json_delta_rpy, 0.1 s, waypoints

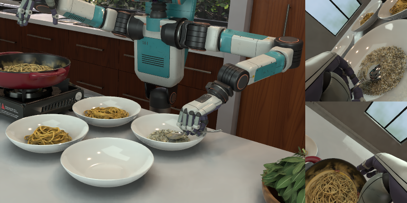R 559 -132 307, 0 0 -100, 99 -17 0, 93, tips 15 -10 122, 21 103 119, 4 105 123, -13 105 119, -28 101 98. L 489 422 35, 23 -2 -97, -87 44 -22, 0, tips 18 -32 104, 20 -49 107, 5 -30 90, -9 -33 101, -18 -32 71. Camera 1414 920 490, -78 -53 -32, -58 81 5

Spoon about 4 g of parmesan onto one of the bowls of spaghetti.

{"right": {"position": {"x": -0.1, "y": 1.1, "z": 0.5}, "rotation": {"roll": -0.2, "pitch": 0.2, "yaw": 0.6}}, "left": {"position": {"x": -3.7, "y": -0.9, "z": -0.8}, "rotation": {"roll": 0.4, "pitch": 4.5, "yaw": 2.0}, "thumb": {"thumb_x": -0.6, "thumb_y": -0.6, "thumb_z": -0.5}, "index": {"index_x": 0.6, "index_y": 3.7, "index_z": -1.7}, "middle": {"middle_x": -0.1, "middle_y": -3.3, "middle_z": 6.3}, "ring": {"ring_x": 1.0, "ring_y": 4.2, "ring_z": -5.4}, "little": {"little_x": 0.0, "little_y": -0.1, "little_z": 0.1}}}
